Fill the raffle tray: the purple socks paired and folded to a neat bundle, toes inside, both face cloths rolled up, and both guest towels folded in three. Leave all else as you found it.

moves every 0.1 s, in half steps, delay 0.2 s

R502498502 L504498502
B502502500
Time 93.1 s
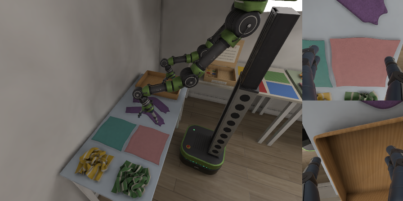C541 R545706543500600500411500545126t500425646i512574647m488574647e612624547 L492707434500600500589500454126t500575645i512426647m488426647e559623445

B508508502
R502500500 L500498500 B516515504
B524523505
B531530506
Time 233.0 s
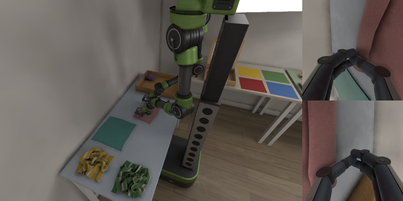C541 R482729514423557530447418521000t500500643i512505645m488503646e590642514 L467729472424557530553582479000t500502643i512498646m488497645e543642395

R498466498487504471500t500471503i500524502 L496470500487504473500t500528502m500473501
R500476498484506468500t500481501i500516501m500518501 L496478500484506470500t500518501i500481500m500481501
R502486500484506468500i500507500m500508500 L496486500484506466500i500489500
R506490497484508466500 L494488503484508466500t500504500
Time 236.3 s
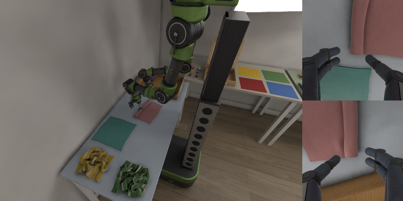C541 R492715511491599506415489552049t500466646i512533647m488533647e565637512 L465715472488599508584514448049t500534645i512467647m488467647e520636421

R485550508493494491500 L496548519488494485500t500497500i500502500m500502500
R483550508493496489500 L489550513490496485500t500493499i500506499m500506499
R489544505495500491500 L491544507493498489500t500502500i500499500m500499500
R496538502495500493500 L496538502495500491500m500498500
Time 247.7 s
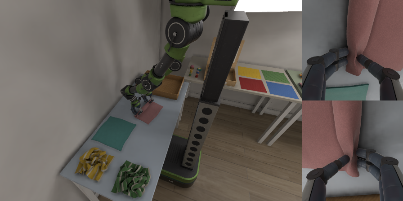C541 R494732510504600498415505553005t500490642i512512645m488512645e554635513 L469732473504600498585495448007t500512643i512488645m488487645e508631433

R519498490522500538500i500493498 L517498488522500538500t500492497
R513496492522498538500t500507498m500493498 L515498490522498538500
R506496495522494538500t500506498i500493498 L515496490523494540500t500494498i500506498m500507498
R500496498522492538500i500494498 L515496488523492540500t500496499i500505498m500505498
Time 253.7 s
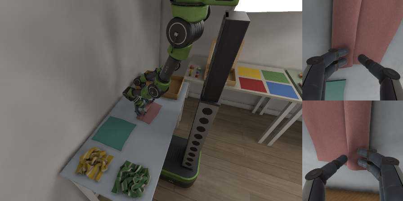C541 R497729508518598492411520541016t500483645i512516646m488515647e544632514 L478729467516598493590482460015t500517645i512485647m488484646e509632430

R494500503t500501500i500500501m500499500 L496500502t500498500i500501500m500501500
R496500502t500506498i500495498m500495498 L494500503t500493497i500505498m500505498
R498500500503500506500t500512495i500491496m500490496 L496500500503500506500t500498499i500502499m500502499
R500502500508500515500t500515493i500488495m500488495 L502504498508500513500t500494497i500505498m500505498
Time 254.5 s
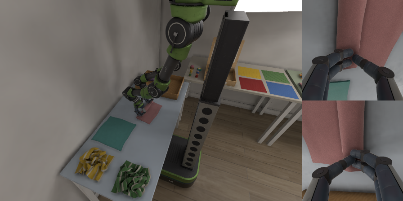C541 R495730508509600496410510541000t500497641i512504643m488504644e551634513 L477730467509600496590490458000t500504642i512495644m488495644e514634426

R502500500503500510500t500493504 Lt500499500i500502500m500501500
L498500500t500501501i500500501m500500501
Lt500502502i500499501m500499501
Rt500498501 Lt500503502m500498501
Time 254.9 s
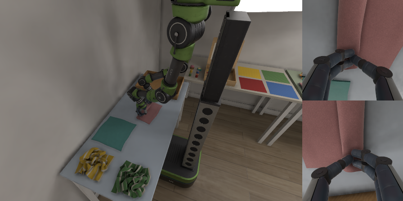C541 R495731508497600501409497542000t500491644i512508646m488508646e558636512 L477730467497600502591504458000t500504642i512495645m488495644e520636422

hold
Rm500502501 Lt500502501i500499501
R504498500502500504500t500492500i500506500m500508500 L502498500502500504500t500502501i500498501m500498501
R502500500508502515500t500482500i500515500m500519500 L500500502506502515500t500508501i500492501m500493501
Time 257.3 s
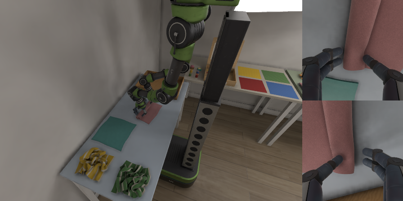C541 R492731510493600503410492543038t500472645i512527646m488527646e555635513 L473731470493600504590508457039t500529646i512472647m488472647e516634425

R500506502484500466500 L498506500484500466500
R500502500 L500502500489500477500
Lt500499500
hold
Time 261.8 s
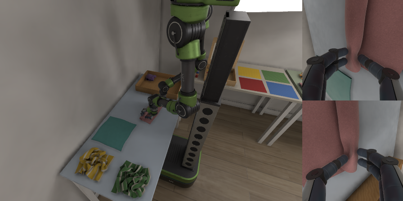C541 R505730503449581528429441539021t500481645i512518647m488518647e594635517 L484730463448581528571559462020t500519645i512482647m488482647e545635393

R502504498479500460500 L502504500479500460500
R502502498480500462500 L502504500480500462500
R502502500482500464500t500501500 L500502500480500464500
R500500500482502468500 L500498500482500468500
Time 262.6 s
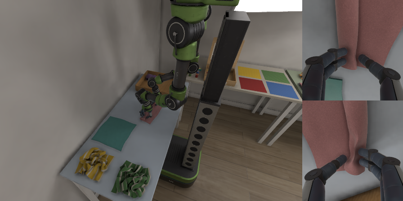C541 R506731502485599508414483547023t500480645i512520647m488520647e577637512 L486731463485599508587517453022t500520646i512481647m488481647e533637410

Rm500498500
Lm500501500
hold
hold
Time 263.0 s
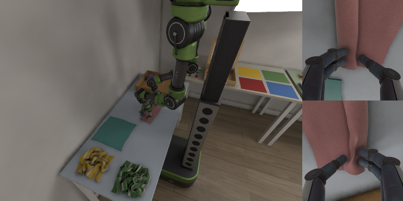C541 R506731502486599507413484547022t500480645i512519647m488520646e577637512 L486731463486599508587516453022t500520646i512481647m488480646e533637410

R502494500t500498500i500501500m500501500
R504488500t500490500i500510500m500510500
R504478500t500490500i500512500m500511500
R500470500500500498500i500512499m500510500
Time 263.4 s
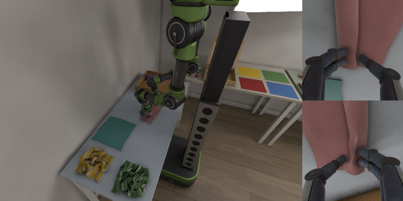C541 R506730502486599507413484547024t500479645i512520647m488520647e578637512 L486731463486599507587516453021t500520646i512481647m488481646e533637410

R492466503497502494500i500506500m500503500
R487466506495502491500i500501500
R485472506495502491500i500498500
R487478506497500492500i500497500m500499500
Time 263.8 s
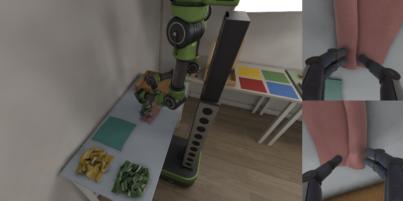C541 R506725503488599506413487548044t500470645i512532646m488530647e577637512 L486731463486599507587516453021t500520646i512481647m488481646e533637410

hold
hold
hold
hold
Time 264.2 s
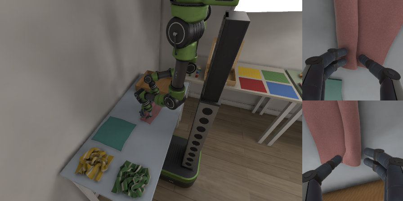C541 R504722504492600505413491548042t500470645i512529646m488529647e574637512 L486731463486599507587516453021t500520646i512481647m488481646e533637410

R503500508500500498500t500496500i500503500m500503500 Lm500501501
R504502516498498498500
R504506522498498496500t500497500m500503500
R504512522495496494500
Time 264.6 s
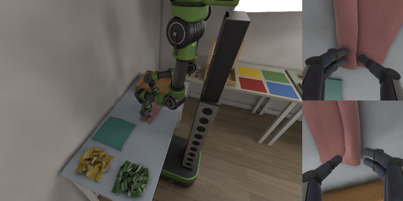C541 R504722504493600504413492548045t500468645i512530646m488530647e574637512 L486731463486599507587516453021t500520646i512481647m488481647e533637410

R504522516495498493500
R501530508495498491500 Lm500500499
R500534502495500489500
R500534500494500487500
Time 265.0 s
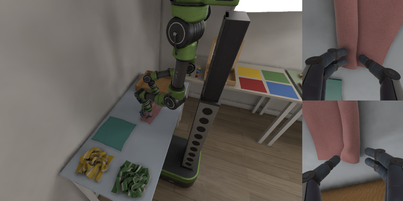C541 R504725508496600501412496547049t500466645i512532646m488532647e571637512 L486731463486599507587516453021t500520646i512481647m488482647e533637410

R500530500495500489500 Li500499500
R500526500495500489500
R500520500495500491500
R500514500495500493500
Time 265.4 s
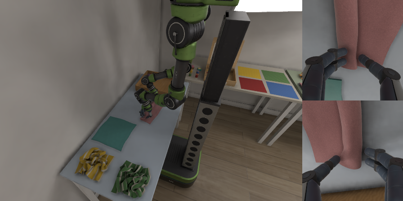C541 R504731508504600498412504547049t500466645i512532646m488532647e563637512 L486731463486599507587516453021t500520646i512481646m488481646e533637410

hold
hold
hold
hold
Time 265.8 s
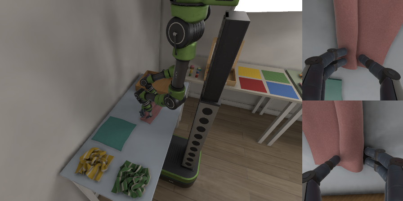C541 R504733508508600496412509546049t500466645i512532646m488532647e559636513 L486731463486599507587516453022t500520646i512481646m488481646e533637410

L506492499t500509500i500490500m500490500
L508482497t500514500i500483500m500483500
L502470500498500496500i500482500m500482499
L494462505497498490500i500492500m500492500
L480466514494498487500t500502500i500501500m500499500
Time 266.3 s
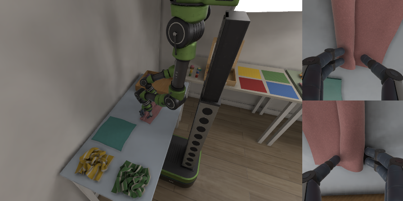C541 R504733508508600496412509546049t500466645i512532646m488532647e559636513 L486729462486599507587515453043t500530646i512470647m488470647e534637409

L468476520492496487500i500503500m500503500
R500500500 L470492518492498487500
L481508512493498489500i500501500m500502500
L493524505493500489500
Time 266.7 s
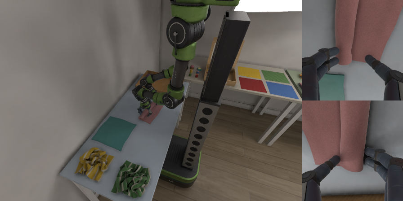C541 R504733508508600496412509546049t500466645i512532646m488532647e559636513 L483724465493600504588508454050t500534646i512466647m488466646e528637415

L498536500492500487500
L500536500494500487500
L500532500494500487500
L500524502495500489500
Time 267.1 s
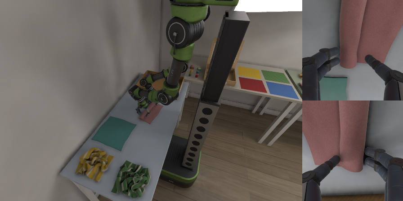C541 R504733508508600496412509546049t500466645i512532646m488532647e559636513 L481729466501600499589499454049t500534646i512467647m488468646e521636421

L500518500
L502510500498500496500
hold
hold
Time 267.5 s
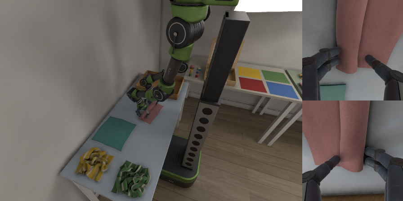C541 R504733508508600496412509546049t500466645i512532646m488532647e559636513 L481733466507600497588492454049t500534646i512467647m488468646e516634425

hold
Li500501500
hold
R502500498t500508500i500492500m500492500 L504500498502500504500t500491500i500508500m500508500
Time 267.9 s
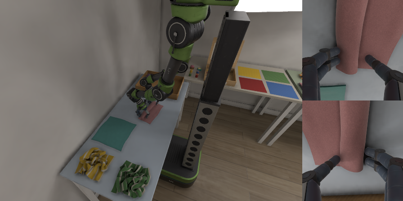C541 R504733508508600496412509546049t500466645i512532646m488532647e559636513 L481733466507600496588492454049t500534646i512467647m488468646e516634426

R506500497502500502500t500512500i500488500m500488500 L506502495505500511500t500488500i500512500m500512500
R509502495502498504500t500512500i500488500m500488500 L509502493508500519500t500488500i500512500m500512500
R511502495t500511500i500489500m500489500 L511500493511500523500t500495500i500511500m500511500
R509502495502500502500t500506498i500496499m500495499 L513496492513500527500t500495500i500505500m500504500
R508500497502500504500t500512496i500491497m500490497 L513494492515500528500t500495500i500505500m500505500
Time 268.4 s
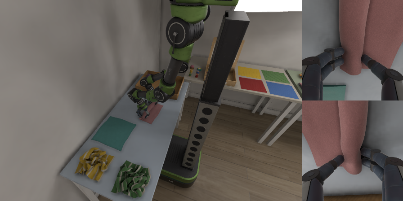C541 R505733507507600496412508546027t500478646i512521647m488521647e561636512 L482733465500600500589500454026t500522646i512478647m488478646e522636420

R510498497505500507500t500516493i500487495m500487495 L513494492518500530500t500493498i500504499m500504499
R511496495508500515500t500514495i500489497 L515494494518500534500t500487495i500510497m500510497
R513496492513500523500 L515494492518500536500t500483493i500513495m500513495
R513494492516500530500i500492498 L517494492521500540500m500512496
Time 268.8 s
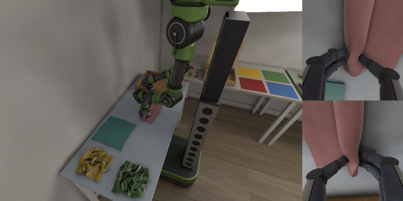C541 R506733507504600498411504546009t500487643i512513644m488513644e565637512 L483733464484598509587518455019t500518645i512482647m488482647e533637410

R515494492518500536500t500510496m500492498 L517496490521500542500t500489496i500509497m500510497
R515494492519500540500 L517496490523500542500t500491496m500508497
R515494494521500542500t500509497 L515496492523502542500t500492497i500508498
R513494494521500542500t500508497 L515494492523502542500t500493498i500507498m500507498
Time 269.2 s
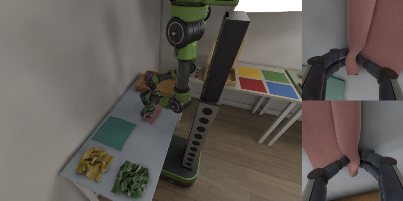C541 R508733506486599508412484546007t500488643i512513645m488513645e580637512 L485732463462590519580543458011t500514644i512485646m488485646e542636398

R513494494521500542500t500507498i500493498m500493498 L517494492521500540500t500494498
R511494495521500542500t500506498i500494498m500494498 L517494490520500538500i500506498m500506498
R513494494521500542500t500505499i500495498 L517494490518500532500t500495498
R515494494521498544500t500503499i500496498m500495498 L517496490515500528500t500496499i500505498m500505498
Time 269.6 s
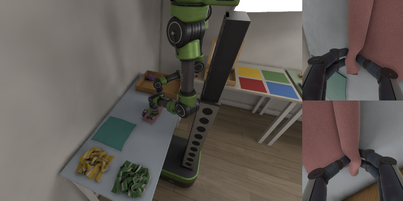C541 R509732505463591520419458542008t500489643i512513646m488514646e593635515 L487731462442576530567566465011t500514644i512485646m488484646e546634387

R517494492521498542500t500502500i500497499m500496499 L515498492510500521500
R517496492518498538500t500501500m500497499 L515500494t500496499i500504499m500504499
R517498490516500534500i500497499 L512500497t500496499
R517500490514500531500t500501500i500498499m500497499 L509500495t500497499
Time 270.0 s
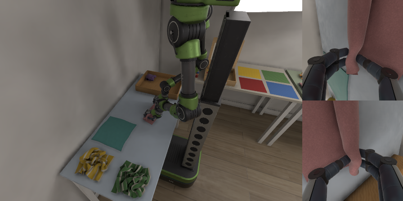C541 R511730504443576531433435535009t500488643i512514646m488514646e600633523 L490730461431563536556578471012t500514644i512485646m488485646e545632380

R515500492511500523500t500500501m500498499
R509500495506498513500t500499501i500499500 Li500503499m500504499
Lt500498500m500503499
Rm500499500
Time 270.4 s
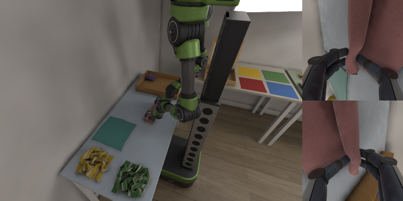C541 R513730503431563537444422529011t500487644i512514646m488515646e599632530 L491730460430562536555578471013t500515644i512485646m488484647e544632379

R502500500i500499500 Li500502499
Rt500499500 Lt500498499
R502500500500500498500 L500498500500502498500m500502499
R504494500495502489500t500498501i500501500m500500499 L504496498495502489500t500500499i500501500m500501500
R508490497487502477500t500496500i500503500m500503500 L507492495489502477500t500503500i500497500m500498500
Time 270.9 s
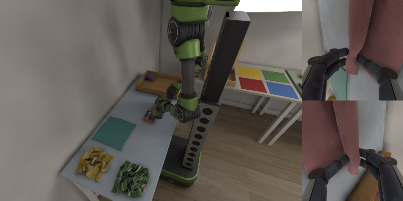C541 R514730503430562536445421528013t500485645i512515647m488515647e599632530 L491730460430562536555578471014t500516645i512485646m488484647e545632379

R507490495482502468500t500495500i500505500m500505500 L509492495484500470500t500505501i500495500m500496500
R509496495480500464500t500495500m500505500 L510496497482500466500t500504501m500496500
R507500495480500462500i500503500m500503500 L508500497482500462500t500503500i500497500
R506502495479500460500 L506502499479500460500t500502500i500499500
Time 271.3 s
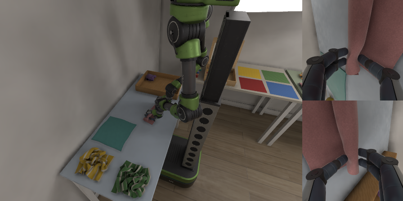C541 R515729502440573532436432534021t500480645i512518647m488519647e602632526 L492729459439573532564569466022t500520645i512481646m488481647e547632382

R504504496479500460500 L504504500479500458500t500501500
R502504498479500458500 L504504500477500458500t500499500
R502504498479500460500 L502504500479500460500t500499500
R500504500480500462500 L502504500480500462500
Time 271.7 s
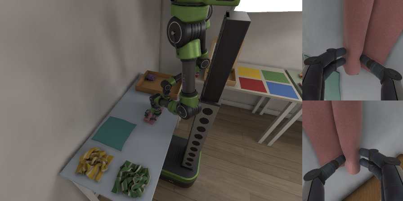C541 R517730501458588522422453541026t500478646i512521647m488520647e598634518 L494730459458588522578547459026t500523646i512479647m488479647e546635391

R500500500480500464500 L500500500482500464500
R500496500482500468500 L500498500482500468500
R500496500490500479500 L500496500487500477500
R500498500495500489500
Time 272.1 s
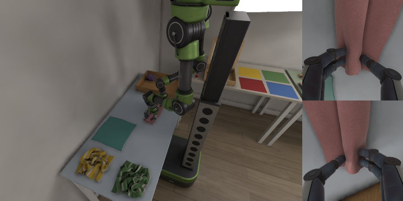C541 R517731501479597510414476545026t500478646i512521647m488520647e590636513 L495731459479597512586524454025t500522646i512479647m488479647e541637401

hold
hold
hold
hold
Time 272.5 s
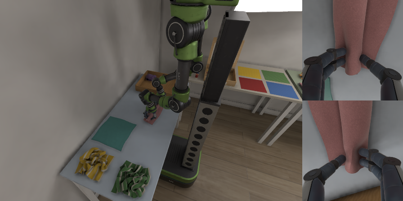C541 R517731501486599507413485546026t500478646i512521647m488520647e587637513 L494731459486599507587516454025t500522646i512479647m488479647e539637403

R498494498508500513500t500492500i500508500m500508500
R494488499515500524500t500484500i500517500m500517500
R496484498520500534500t500484500i500516500m500516500
R500486500520500536500
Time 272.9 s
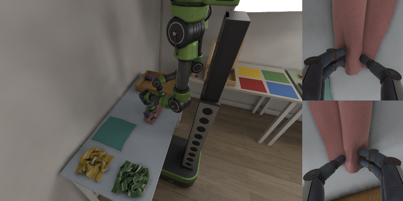C541 R517730501483598509413481546034t500474646i512525647m488524647e590636514 L495731459486599507587516454025t500522646i512479647m488479647e539637403

R500488500513500527500
R498492500m500502500
R492496503500500502500
R492498503495500494500
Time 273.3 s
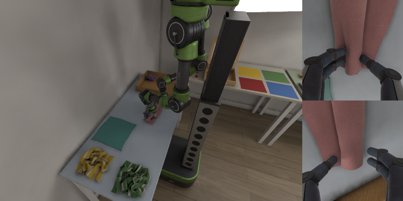C541 R516728501466592519418461543060t500461646i512538647m488537647e597635517 L495731459486599507587516454025t500522646i512479647m488479647e539637403

R491498505495500491500
R493498505495500491500
R493498505495500491500
R494500505497500492500
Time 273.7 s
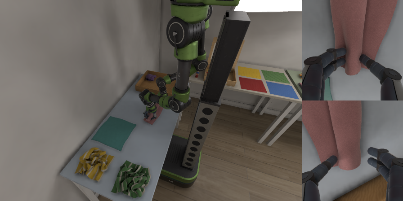C541 R514728502468593517417464543060t500460646i512538647m488538647e595635515 L495731459486599507587516454025t500522646i512479647m488479647e539637403

R494500503497500494500
R494500501497500494500
R496504500495500489500
R496508502490500481500
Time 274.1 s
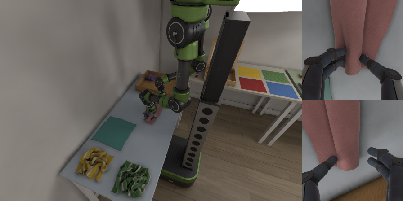C541 R513728503472595515416469544060t500460646i512538647m488538647e592636514 L495731459486599507587516454025t500522646i512479647m488479647e539637403

R496512502487500475500
R494514503487500473500
R494516503487500473500
R496516502487500473500
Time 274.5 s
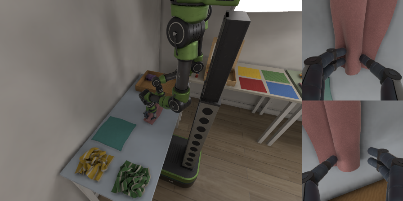C541 R512729503483598509413481546060t500460646i512538647m488538647e584637512 L495731459486599507587516454025t500522646i512479647m488479647e539637403

R496516502487502471500
R498514502487500473500
R498510500490500481500
hold
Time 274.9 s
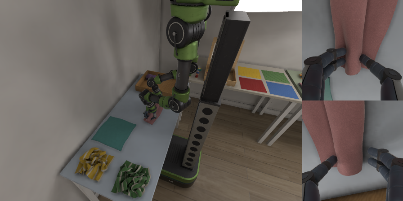C541 R512732503499600501412499547060t500460646i512538647m488538647e572637512 L495731459486599507587516454025t500522646i512479647m488479647e539637403

hold
hold
hold
L502494502507500511500t500508500i500492500m500492500
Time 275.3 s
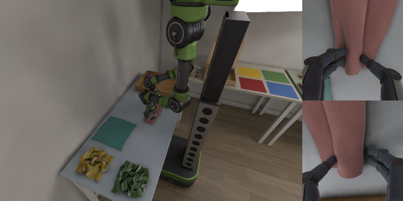C541 R512733503505600497412506546060t500460646i512538647m488538647e569637512 L494731459486599507587516454025t500522646i512479647m488479647e539637403

L500488504513498523500t500516500i500483500m500484500
L502486504518498534500t500516500i500484500m500484500
L502486502518498536500
L500488500515500528500
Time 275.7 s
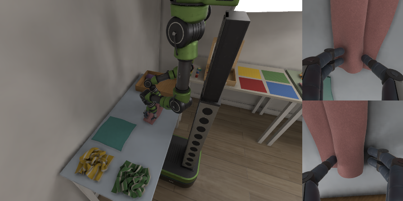C541 R512733503505600498412506546060t500460646i512538647m488538647e569637512 L494730459479597512586524455046t500532646i512469647m488469647e542636398

L498492502
L494494503502500504500
L493498505497500494500
L491498505495500491500
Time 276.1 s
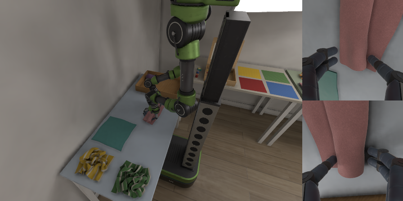C541 R512733503505600498412506546060t500460646i512538647m488538647e569637512 L494728460465592519581540458060t500539646i512462647m488462647e545635393

L493498505495500491500
L493498505495500491500
L494498503495500493500
L496500502497500494500
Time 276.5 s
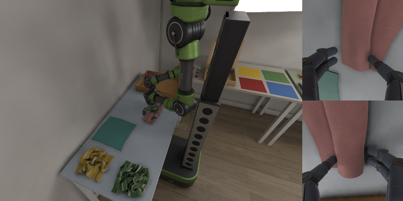C541 R512733503505600498412506546060t500460646i512538647m488538647e569637512 L492728460469594517583535457060t500539646i512462647m488462647e543636396

L496500502497500494500
L496504502495500489500
L496508502490500481500
L496512502487500475500
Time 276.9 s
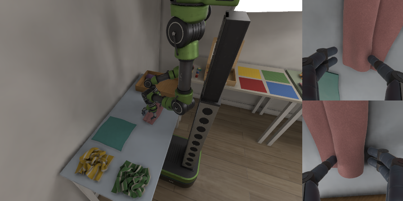C541 R512733503505600498412506546060t500460646i512538647m488538647e569637512 L491728461473595515584531456060t500539646i512462647m488462647e542637399

L496514502485500474500
L494516503485500472500
L496516502485500472500
L496516502487500471500
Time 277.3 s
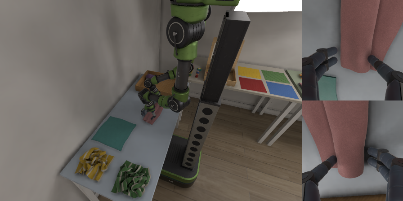C541 R512733503505600498412506546060t500460646i512538647m488538647e569637512 L491730461487599507588515454060t500539646i512462647m488462647e535637408

L498514502487500473500
L498508500490500481500
hold
hold
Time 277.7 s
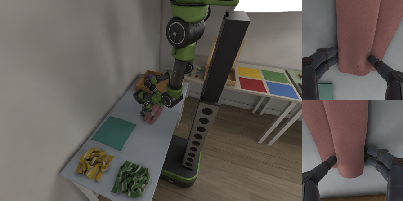C541 R512733503505600498412506546060t500460646i512538647m488538647e569637512 L490733461503600499589497454060t500539646i512462647m488462647e526637417

hold
hold
R504498500500500498500t500508500i500491500m500491500 L506500499t500492500i500508500m500508500
R506498499498500498500t500512500i500488500m500488500 L508500497498502498500t500488500i500512500m500512500
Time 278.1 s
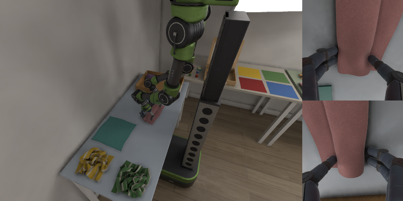C541 R512733503505600498412506546060t500460646i512538647m488538647e569637512 L490733461506600497589494454060t500539646i512462647m488462647e525637418

R508498497498500496500t500512500i500488500m500488500 L510500497t500488500i500512500m500512500
R510500497t500513500i500487500m500487500 L508500497498500498500t500487500i500512500m500513500
R509500495t500513500i500487500m500487500 L507500495500500498500t500487500i500512500m500513500
R509500495500500498500t500504499i500496499m500496499 L507500495500500498500t500496499i500503500m500504499
